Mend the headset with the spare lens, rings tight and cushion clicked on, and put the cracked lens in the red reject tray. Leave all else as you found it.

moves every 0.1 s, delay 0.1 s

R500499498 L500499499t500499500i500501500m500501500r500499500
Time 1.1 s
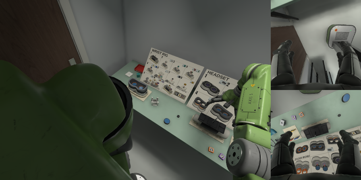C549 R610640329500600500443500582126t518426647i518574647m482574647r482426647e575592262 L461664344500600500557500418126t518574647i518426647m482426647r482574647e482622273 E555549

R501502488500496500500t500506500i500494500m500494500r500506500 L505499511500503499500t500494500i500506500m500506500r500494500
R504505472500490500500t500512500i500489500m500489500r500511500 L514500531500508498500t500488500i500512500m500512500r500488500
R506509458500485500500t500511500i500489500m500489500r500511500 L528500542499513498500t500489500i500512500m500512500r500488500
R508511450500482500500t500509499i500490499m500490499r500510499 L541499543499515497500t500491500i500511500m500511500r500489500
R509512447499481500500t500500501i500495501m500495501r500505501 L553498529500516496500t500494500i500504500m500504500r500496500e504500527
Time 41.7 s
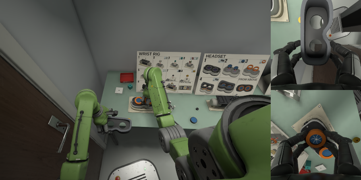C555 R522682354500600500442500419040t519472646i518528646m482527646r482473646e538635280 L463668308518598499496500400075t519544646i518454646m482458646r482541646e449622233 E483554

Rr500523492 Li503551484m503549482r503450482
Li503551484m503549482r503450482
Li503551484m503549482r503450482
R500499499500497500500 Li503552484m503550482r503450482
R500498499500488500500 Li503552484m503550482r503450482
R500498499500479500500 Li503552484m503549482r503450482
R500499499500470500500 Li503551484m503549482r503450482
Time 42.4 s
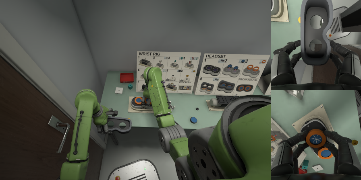C555 R522682353500600500456500410039t519473646i518528646m482527646r482473646e538635279 L463668308518598499496500400075t519544646i518454646m482458646r482541646e449622233 E483554

R500499499500463500500 Li503551484m503549482r503450482
R500498499500461500500 Li503551484m503549482r503450482
R500498499500463500500 Lt499468493i503552484m503550482r503450482
R500499499500469500500 Li503552484m503550482r503450482
R500500499500477500500 Li503551484m503549482r503450482
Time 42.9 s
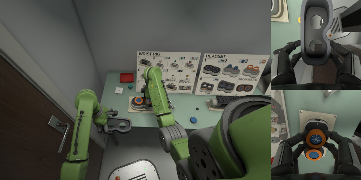C555 R522682354500600500522500402039t519473646i518528646m482527646r482473646e538633280 L463668308518598499496500400075t518544646i518454646m482458646r482541646e449622233 E483554

R500500499500488500500 Li503551484m503550482r503450482
Li503551484m503550482r503450482
Li503551484m503550482r503450482
Li503551484m503550482r503450482
Li503551484m503550482r503450482
Li503551484m503550482r503450482
Li503551484m503550482r503450482
R500497499 Li503551484m503550482r503450482
R500495499 Li503551484m503550482r503450482
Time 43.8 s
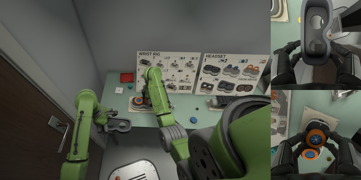C555 R522682354500600500532500405039t519473646i518528646m482527646r482473646e538632279 L463668308518598499496500400075t518544646i518454646m482458646r482541646e449622233 E483554

R500495499 Li503551484m503550482r503450482
R500496499 Li503551484m503550482r503450483
Li503551484m503550482r503450483
Li503551484m503550482r503450482
Li503551484m503550482r503450482
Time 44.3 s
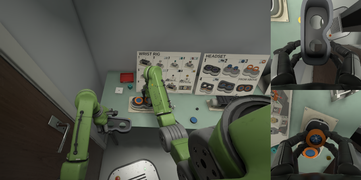C555 R522680354500600500532500405039t519473646i518528646m482527646r482473646e538632280 L463668308518598499496500400075t518544646i518454646m482458646r482541646e449622233 E483554

Li503551484m503550482r503450482
Li503551484m503550482r503450483
Li503551484m503550482r503450483
R500495497 Li503551484m503550482r503450482
R500483492 Li503551484m503550482r503450482
R499476484 Li503551484m503550482r503450483
R497483472 Li503551484m503550482r503450483
R497494460 Li503551484m503550482r503450483
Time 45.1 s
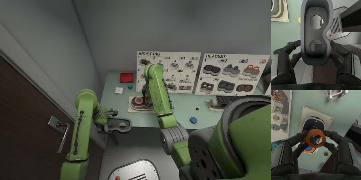C555 R521673347500600500532500405039t519473646i518528646m482527646r482473646e539630274 L463668308518598499496499400075t518544646i518454646m482458646r482541646e449622233 E483554

R498501447 Li503551484m503550482r503450482
R500509443 Li503551484m503550482r503450482
R501526458 L500499499501500500500i503551484m503550482r503450483
R502541477e508513475 Li503551484m503550482r503450483e500500499
R501543490 Li503551484m503550482r503450483
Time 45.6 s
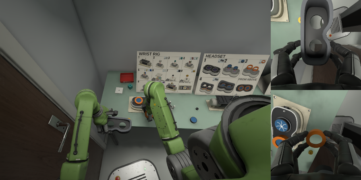C554 R521683326500600500532500405039t519473646i518528646m482527646r482473646e544635254 L463668308518598500496500400075t518544646i518454646m482458646r482541646e449622234 E483554

R500534496 Li503551484m503550482r503450483
R500518499 Li503551484m503550482r503450483
R500505499 Li503551484m503549482r503450482
Li503551484m503549482r503450482
Li503551484m503550482r503450483
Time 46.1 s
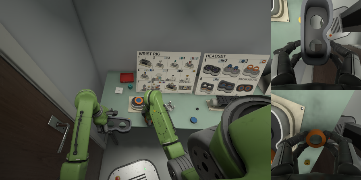C555 R521692324500600500532500405039t519473646i518528646m482527646r482473646e544637251 L463668308518598499496500400075t518544646i518454646m482458646r482541646e449622233 E483554

R500500499 Li503551484m503550482r503450483
R500502499 Li503551484m503550482r503450483
R500504499 Li503551484m503549482r503450483
R500505499 Li503551484m502549482r503450483
R500504498i501476492m501477492r501523492 Li503551484m502550482r503450483
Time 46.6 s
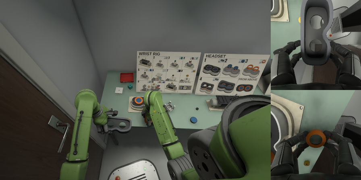C555 R521694324500600500532500405039t519473646i518528646m482527646r482473646e544638251 L463668308518598499496500400075t518544646i518454646m482458646r482541646e449622233 E483554

Ri501476492m501477492r501523492 Li503551484m502550482r502450483
Ri501476492m501477492r501523492 Li503551484m502550482r502450483
Ri501476492m501477493r501523492 Li503551484m502549482r502450483
Ri501476492m501477493r501523492 Li502551484m502549482r502450483
Rt499510497i501484496m501485496r501515496 Li502551484m502550482r502450483
Rt500502499i500496499m500496499r500504499 Li502551484m502550482r502450483
Rt500499500i500501500m500501500r500499500 Li502551484m502550482r502450483
